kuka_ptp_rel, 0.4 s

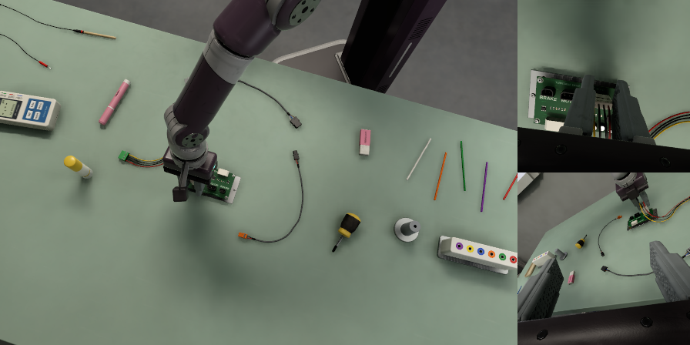R joints 1 2 85 90 -75 -77 -152, 340 19 242, 27 94 -22, 84 -34 -41, 94. L joints 19 69 18 55 161 -26 52, 571 402 47, 15 21 -97, 81 -58 0, 22. Torso joints 854. Camera 510 646 924, -9 -25 -96, -95 31 1

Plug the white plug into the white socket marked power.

R: PTP_REL {A1 -0.08, A2 0.10, A3 -0.02, A4 -0.11, A5 0.06, A6 0.03, A7 0.05}
L: PTP_REL {A1 -0.02, A2 0.23, A3 -0.16, A4 -0.22, A5 0.13, A6 -0.17, A7 -0.23}
L: GRIP(47.8)
